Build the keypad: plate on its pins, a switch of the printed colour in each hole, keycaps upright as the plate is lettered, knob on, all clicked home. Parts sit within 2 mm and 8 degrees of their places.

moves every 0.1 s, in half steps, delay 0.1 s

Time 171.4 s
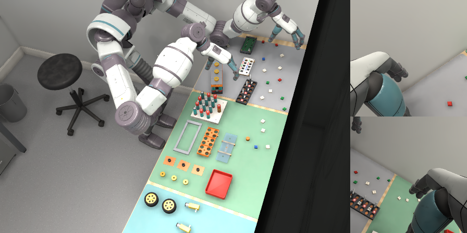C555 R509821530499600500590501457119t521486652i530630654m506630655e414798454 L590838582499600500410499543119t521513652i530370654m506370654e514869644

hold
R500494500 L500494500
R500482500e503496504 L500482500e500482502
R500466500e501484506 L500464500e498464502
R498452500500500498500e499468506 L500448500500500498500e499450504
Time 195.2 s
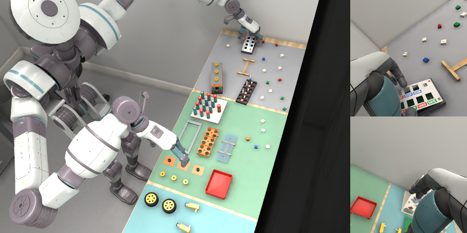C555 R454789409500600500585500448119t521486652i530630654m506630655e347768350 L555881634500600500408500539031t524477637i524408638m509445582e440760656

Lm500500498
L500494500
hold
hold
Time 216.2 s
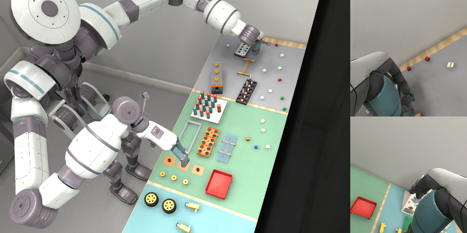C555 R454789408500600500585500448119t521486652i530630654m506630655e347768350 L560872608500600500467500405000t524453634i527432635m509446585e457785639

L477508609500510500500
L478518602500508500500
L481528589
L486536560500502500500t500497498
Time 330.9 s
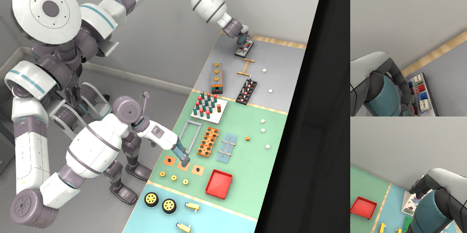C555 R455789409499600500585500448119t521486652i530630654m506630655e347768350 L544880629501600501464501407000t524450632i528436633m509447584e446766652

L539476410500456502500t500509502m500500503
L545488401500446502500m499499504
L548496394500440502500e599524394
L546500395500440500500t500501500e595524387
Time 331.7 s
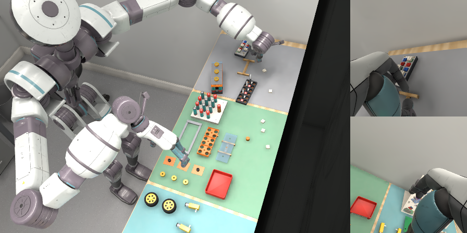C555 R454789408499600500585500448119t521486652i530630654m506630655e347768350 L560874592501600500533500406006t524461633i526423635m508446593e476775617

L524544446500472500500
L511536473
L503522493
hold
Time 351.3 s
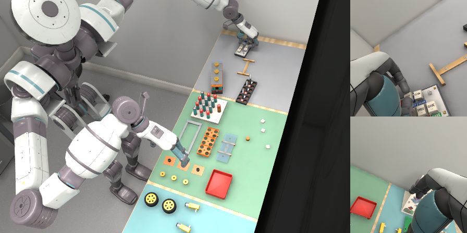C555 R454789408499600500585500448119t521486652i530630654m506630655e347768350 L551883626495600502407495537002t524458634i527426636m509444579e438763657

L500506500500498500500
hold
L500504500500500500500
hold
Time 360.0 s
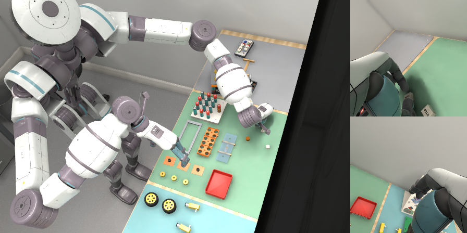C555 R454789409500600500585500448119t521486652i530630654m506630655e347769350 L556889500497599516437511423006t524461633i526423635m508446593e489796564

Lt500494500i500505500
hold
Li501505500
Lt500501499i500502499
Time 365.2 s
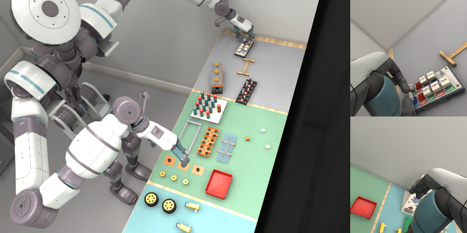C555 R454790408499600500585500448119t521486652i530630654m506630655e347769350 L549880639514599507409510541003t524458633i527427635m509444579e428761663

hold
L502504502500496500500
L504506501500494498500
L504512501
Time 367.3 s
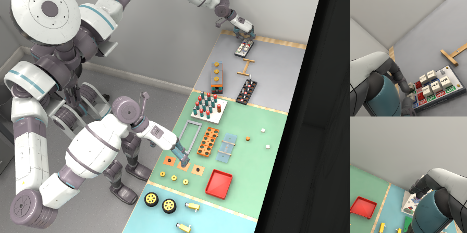C555 R454789408500600500585500448119t521486652i530630654m506630655e347769350 L550881639513599508408509538002t524458633i527425636m509445589e430761662

Lt500496500i501505500
L500502498t500497500i501505500
L498504500502500502500t500497500i501505500
Lt500496500i500504500
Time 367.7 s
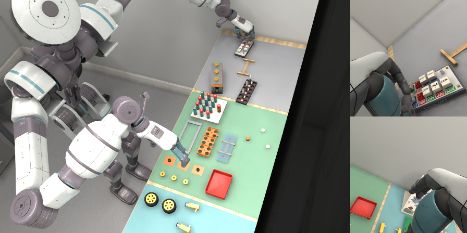C555 R454789408499600500585500448119t521486652i530630654m506630655e347769350 L550882639511599508408508538000t524453633i528431636m509446593e430761662

L500508500t500496500
L502514500t501495497i501506497m500500499
L500524500t501498498i501503498m500501496
L500530502t501495497i501506497
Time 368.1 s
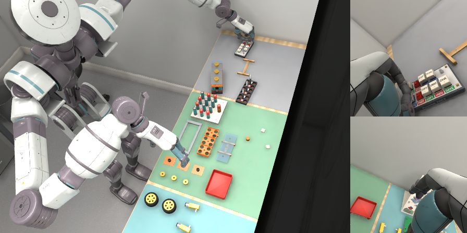C555 R454789408500600500585500448119t521486652i530630654m506630655e347769350 L550883639511599509408507538000t524450633i528435635m509446593e431761661

L498528502t502486493i502513493m500500496
Lt504478488i504521488m500500496
L500526502t504477487i504521487m500500496
Lm500500496
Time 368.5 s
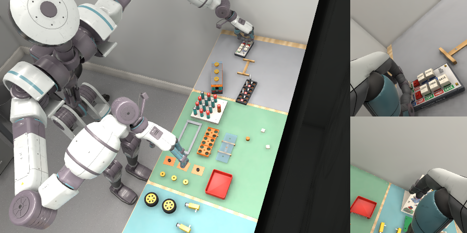C555 R453790408500600500585500448119t521486652i530630654m506630655e347769350 L549883639511599508408507538000t523450631i529437633m509446587e432762661

L500524502m500500496
L500510502m500500496
L500494502t505478487
L502476502t504486492i503513492m500500501
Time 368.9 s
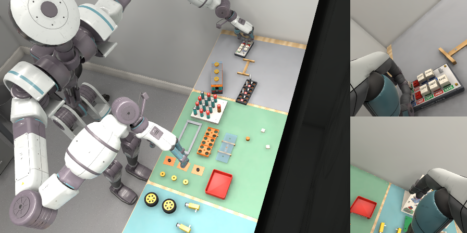C555 R454790408499600500585500448119t521486652i530630654m506630655e347769350 L549883639511599509408507538000t523449632i529436634m509446582e432761661

L502458498t502500498i500498498m500500507
L499432486t501510501i498487501m500499511
L498418472t501511502i498486502
L504416448t500509502
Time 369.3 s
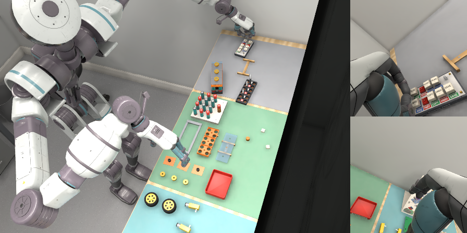C555 R454789409499600500585500448119t521486652i530630654m506630655e347769350 L550876639511599509408507538000t524452631i528433633m509446588e428758663

L508428427
L510446406i500499500
L510464398t500501500
L508480390e524516489
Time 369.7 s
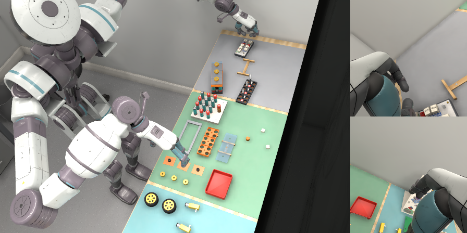C555 R454789408499600500585500448119t521486652i530630654m506630655e347769350 L551859622511599509408507538006t524461633i526422635m509445592e425755664

L508488388e530520486
L507496386e541522479
L508504388
L510506388
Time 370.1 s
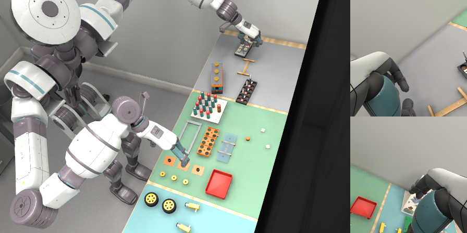C555 R454789408499600500585500448119t521486652i530630654m506630655e347769350 L553857599511599509408507537007t524461633i526422635m509445592e431759661

L510508388
L508506388500502500500
L508506388
L508504390
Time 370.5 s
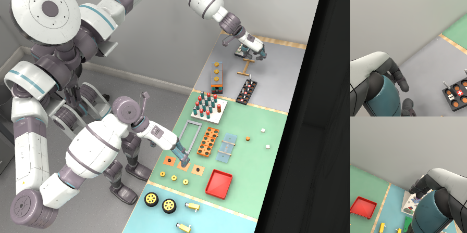C555 R454789408499600500585500448119t521486652i530630654m506630655e347769350 L554858576511599509408507538007t524461633i526422635m509445592e442763654

L508506390
L508506388500502500500
L510506388500506500500e558520445
L510506390498518502500e556516444
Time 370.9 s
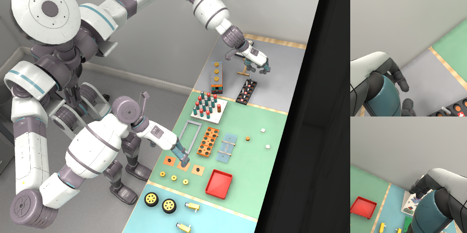C555 R454789408499600500585500448119t521486652i530630654m506630655e347769350 L556859553511599508408507539007t524461633i526422635m509445592e454768645

L510504390496530503500e548516447
L508504390496538503500e545514448
L508504390497540505500e547512441
L511504392497542505500e550510435
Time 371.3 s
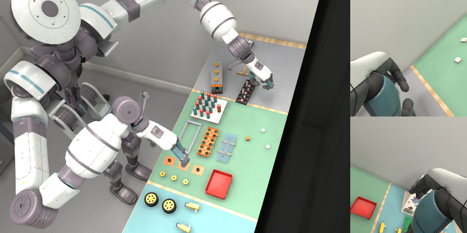C555 R454789408499600500585500448119t521486652i530630654m506630655e347768350 L558860530510599505418505558007t524461633i526422635m509445592e465772633

L510506390497542505500
L510504390497542505500
L510504390499542504500
L511506392499542504500
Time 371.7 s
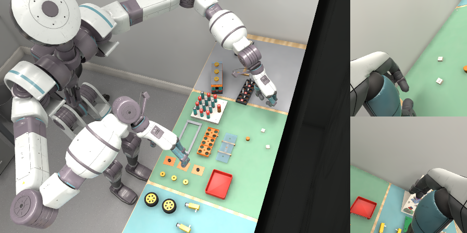C555 R454789408499600500585500448119t521486652i530630654m506630655e347769350 L560861506507600501439503579007t524461633i526422635m509445592e475774619

L510510390499542504500
L510516390499542504500e540530396
L511524392501542506500e536534387
L511534396501542504500e530544378
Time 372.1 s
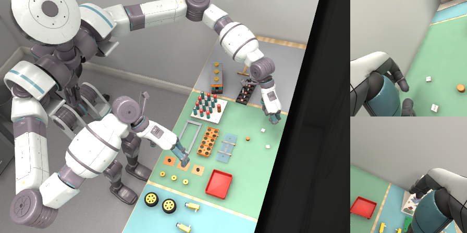C555 R454789409499600500585500448119t521486652i530630654m506630655e347769350 L562864484503600500465502594007t524461633i526422635m509445592e485779599

L509548402501540504500e521552373
L508562419500534502500e511554382
L506572440500526502500e501554396
L504568469502514500500e496542431
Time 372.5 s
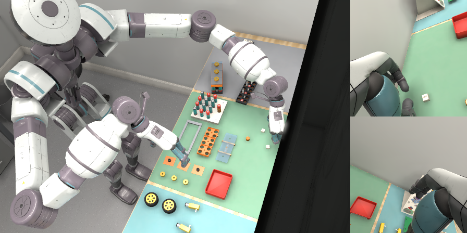C555 R454789408499600500585500448119t521486652i530630654m506630655e347768350 L563875465500600500491500600007t524461633i526422635m509445592e489789573

L502546487
L500522498500500498500
L500508502
hold
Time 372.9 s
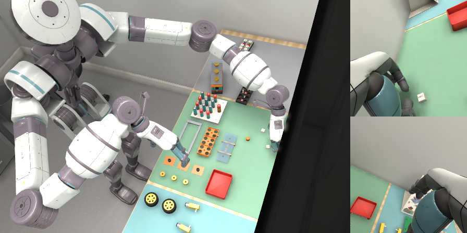C555 R454789408499600500585500448119t521486652i530630654m506630655e347768350 L563883462500600500495500600007t524461633i526422635m509445592e489796563

hold
hold
hold
hold
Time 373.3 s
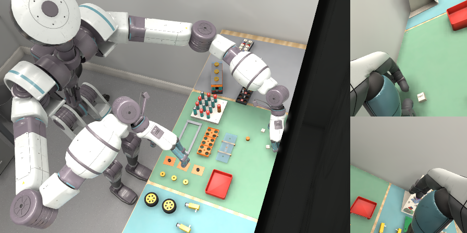C555 R454789408499600500585500448119t521486652i530630654m506630655e347769350 L563883462500600500495500600007t524461633i526422635m509445592e489796563

L500498500
hold
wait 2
L492508500496500501500
L482516502492502500500
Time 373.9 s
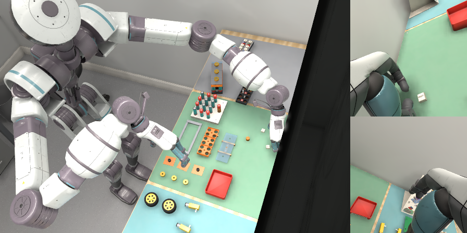C555 R454789408499600500585500448119t521486652i530630654m506630655e347769350 L563883462500600500495500600007t524461633i526422635m509445592e489796563

L474526503485502499500
L476526505484500499500
L482526502
L494520499496500499500
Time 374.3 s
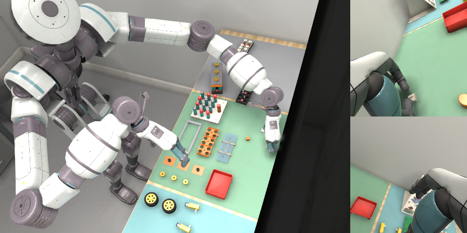C555 R454789409499600500585500448119t521486652i530630654m506630655e347769350 L559888462500600491496509599007t524461633i526422635m509445592e486801569

L499510496
hold
hold
L500500502t500498500i500502500
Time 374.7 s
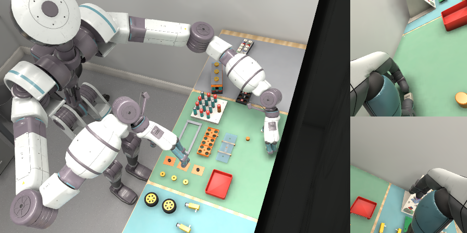C555 R454789408499600500585500448119t521486652i530630654m506630655e347769350 L558890461501599490496510599007t524461633i526422635m509445592e486803570

Lt500495500i500505500
Lt500495500
Lt500496500i500505500
Lt500501499i500501499
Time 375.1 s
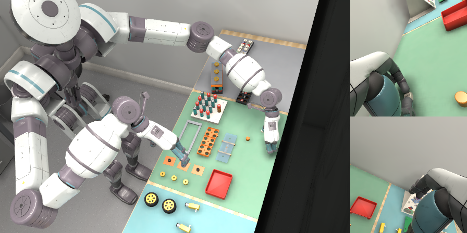C555 R454789408499600500585500448119t521486652i530630654m506630655e347769350 L558890462501599490496510599002t524458634i527426636m509445592e486803570

Lt501498498i501504498m500500499
Lt501495497i501506497m500501496
Lt501493497i501506497
Li501507497m500500496
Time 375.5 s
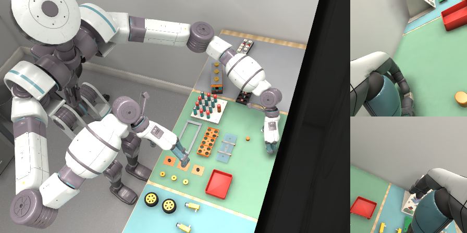C555 R454789408499600500585500448119t521486652i530630654m506630655e347769350 L558890462501599490496510599002t524458633i527427635m509445591e486803570

Lt501492497m500500496
Lm500500496
Lm500500496
hold
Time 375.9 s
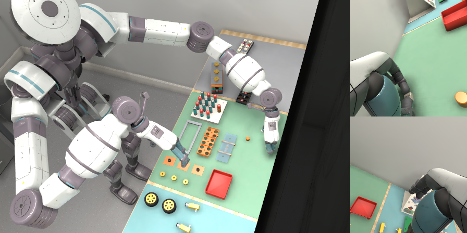C555 R454789408499600500585500448119t521486652i530630654m506630655e347769350 L558890462501599490496510599002t524458633i527427636m509446585e486803570

L500498500m500500496
L500482500
L500462502m500500497e507474515
L500434508500498500500m500499498e510458531
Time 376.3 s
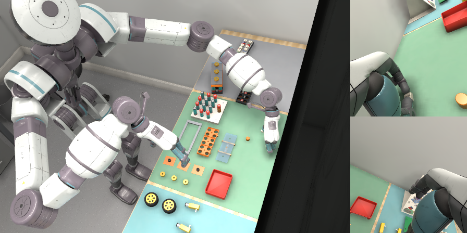C555 R454790408499600500585500448119t521486652i530630654m506630655e347769350 L558888462501599490496510599002t524458634i527427636m509446581e486803570

L497414517500496500500e509450545
L497404535500492502500e505444566
L496404552500488502500e498442580
L495418575500482502500e489446594
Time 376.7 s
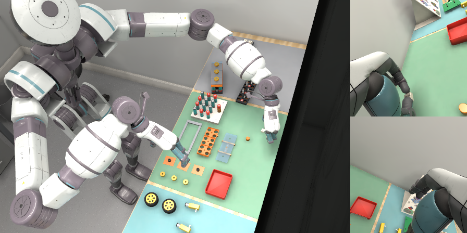C555 R454789408500600500585500448119t521486652i530630654m506630655e347769350 L558873465501599490493510599002t524458634i527427636m509445579e487793580

L494430589498480500500e478450604
L492452602498480502500e470460604
L491470608500480502500e465468601
L492480610500480502500e459472598
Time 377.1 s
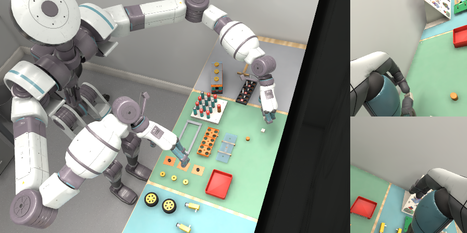C555 R454790409499600500585500448119t521486652i530630654m506630655e347769350 L557857486503599490478510597002t524458634i527427636m509445579e484782600

L492492612500480502500e456476593
L493496614500480500500e452476587
L493498614500480500500e450476584
L491500614500480502500e448476578
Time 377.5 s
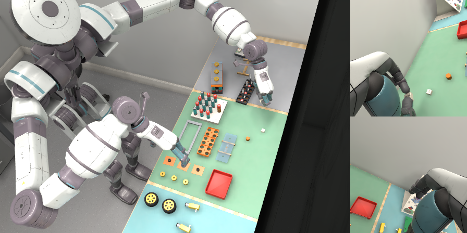C555 R454789408499600500585500448119t521486652i530630654m506630655e347769350 L555855509504599491464510593002t524458634i527427636m509445579e474777620

L493502614500480502500
L492500612500480500500
L492500612500480500500
L493500614500480500500
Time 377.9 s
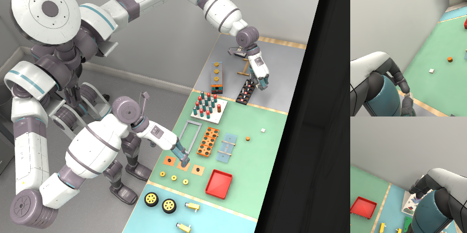C555 R454789408500600500585500448119t521486652i530630654m506630655e347769350 L554855530505599491452510587002t524458634i527427636m509445579e463772635

L493498614500478502500
L491500614500478502500
L492500612500480500500
L493500614500480500500
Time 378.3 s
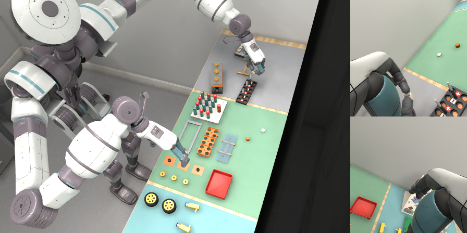C555 R454789408500600500585500448119t521486652i530630654m506630655e347769350 L552855556506599492438510578002t524458634i527427636m509445579e451767648

L493502614500480500500
L493502614500480502500
L492500612502480500500
L492500612502478500500e448480533
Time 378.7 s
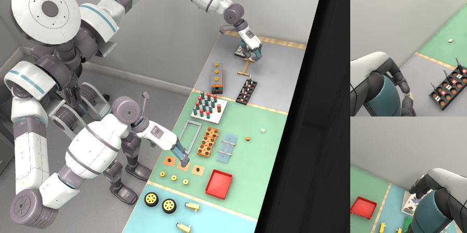C555 R454789408500600500585500448119t521486652i530630654m506630655e347769350 L550856580507599492427510568002t524458634i527427636m509445579e440761656

L493500614500478500500
L493502614500480500500
L493510614500480500500
L494518609500480500500
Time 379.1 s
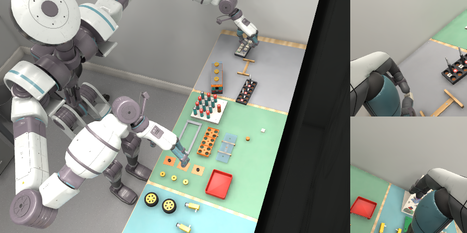C555 R454789408500600500585500448119t521486652i530630654m506630655e347769350 L549856603508599494418510556002t524458634i527427636m509445579e429757662

L494528609500478500500
L492544602500480500500
L493558595502484500500
L496576572502488500500
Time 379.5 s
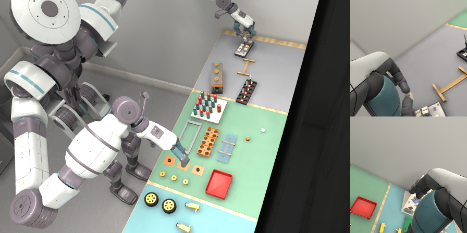C555 R454789408500600500585500448119t521486652i530630654m506630655e347769350 L547863625509599494411511544002t524458634i527427636m509445579e424755665

L498584549502492500500
L499574527500496500500
L500552510
L500526502
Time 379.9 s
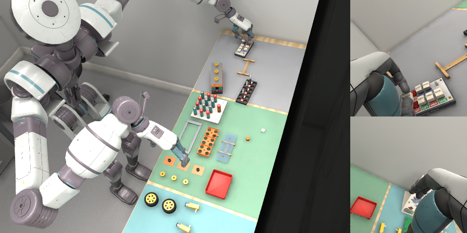C555 R454789409499600500585500448119t521486652i530630654m506630655e347769350 L547878634509599495409511540002t524458634i527427636m509445579e426761664

hold
L498500500
hold
L500502500
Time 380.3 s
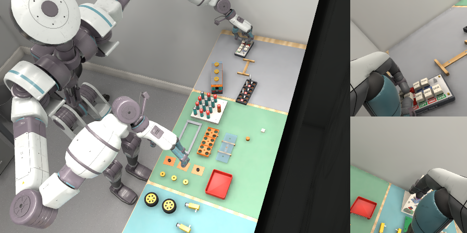C555 R454789408500600500585500448119t521486652i530630654m506630655e347768350 L547880635509599495409511540002t524458634i527427636m509445579e428762663

L502504500502496500500
L502508500502492500500
L502512500
L500514500
